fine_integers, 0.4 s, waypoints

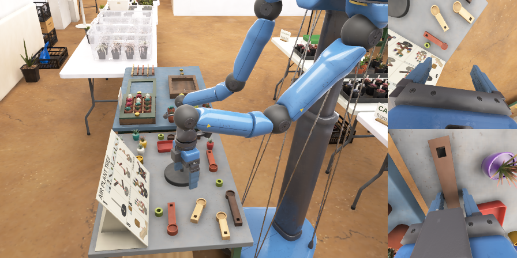R 329 -499 14, 0 1 -100, 39 92 0, 48. L 630 109 313, 0 0 -100, 0 100 0, 94. Base. Camera 1001 796 989, -42 -73 -53, -87 49 2
32917,-49935,1447,-6240,-30765,-85,4776,62968,10858,31307,0,-31411,-4,9400,0,0,0

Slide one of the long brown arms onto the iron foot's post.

32922,-49932,1458,-6114,-30786,-52,1676,62971,10868,31309,1,-31415,-5,9400,4,-6,6
